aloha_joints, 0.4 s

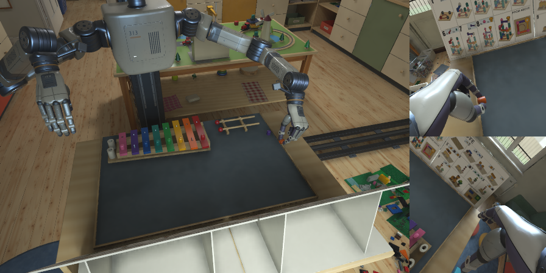R joints 69 62 -39 113 -113 96 -142, 536 -321 251, 0 0 -100, 100 0 0, 96, tips 15 -12 123, 21 106 124, 4 106 125, -13 107 122, -28 104 102. L joints 59 54 -54 70 84 -52 14, 686 368 56, 2 -39 -92, -100 -2 -1, 4, tips 15 -32 124, 16 -57 125, 6 -44 68, -10 -41 60, -21 -40 55. Torso joints 596. Base. Camera 1250 -182 720, -69 28 -66, 38 93 0
[1.037, 0.939, -0.946, 1.213, 1.465, -0.910, 0.249, 0.04, 0.015, -0.032, 0.124, 0.016, -0.057, 0.125, 0.006, -0.044, 0.068, -0.010, -0.041, 0.060, -0.021, -0.040, 0.055, 1.196, 1.075, -0.672, 1.966, -1.980, 1.674, -2.480, 1.00, 0.015, -0.012, 0.123, 0.021, 0.106, 0.124, 0.004, 0.106, 0.125, -0.013, 0.107, 0.122, -0.028, 0.104, 0.102, 0.596, 0.000, 0.000, 0.000]

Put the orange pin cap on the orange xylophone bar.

[1.164, 0.925, -1.106, 1.516, 1.142, -1.053, 0.462, 0.00, 0.017, -0.047, 0.119, 0.019, -0.042, 0.119, 0.006, -0.044, 0.064, -0.010, -0.042, 0.057, -0.021, -0.041, 0.052, 1.195, 1.075, -0.672, 1.966, -1.980, 1.673, -2.480, 1.00, 0.015, -0.012, 0.123, 0.021, 0.106, 0.124, 0.004, 0.106, 0.125, -0.013, 0.107, 0.122, -0.028, 0.104, 0.102, 0.597, 0.000, 0.000, 0.000]
